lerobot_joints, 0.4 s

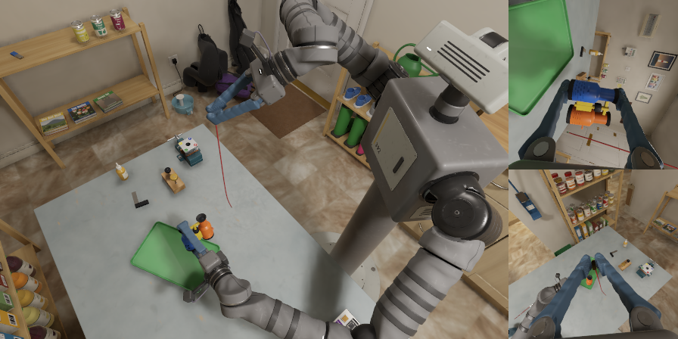R joints 123 19 -82 101 -146 112 41, 579 2 546, 81 5 -58, 6 -100 1, 8. L joints 41 37 -43 83 -83 39 22, 693 106 148, 53 -81 -24, 13 -20 97, 91. Camera 550 498 1003, -8 -59 -80, -99 10 2
{"right_j1.pos": 122.9, "right_j2.pos": 19.1, "right_j3.pos": -82.4, "right_j4.pos": 101.3, "right_j5.pos": -145.9, "right_j6.pos": 111.6, "right_j7.pos": 41.1, "right_grip.pos": 6, "left_j1.pos": 40.5, "left_j2.pos": 37.0, "left_j3.pos": -43.3, "left_j4.pos": 83.4, "left_j5.pos": -83.3, "left_j6.pos": 39.3, "left_j7.pos": 22.1, "left_grip.pos": 74}

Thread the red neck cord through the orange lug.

{"right_j1.pos": 134.8, "right_j2.pos": 12.5, "right_j3.pos": -90.1, "right_j4.pos": 91.7, "right_j5.pos": -144.1, "right_j6.pos": 115.1, "right_j7.pos": 45.2, "right_grip.pos": 6, "left_j1.pos": 36.5, "left_j2.pos": 32.1, "left_j3.pos": -38.9, "left_j4.pos": 81.5, "left_j5.pos": -77.6, "left_j6.pos": 38.8, "left_j7.pos": 12.0, "left_grip.pos": 66}
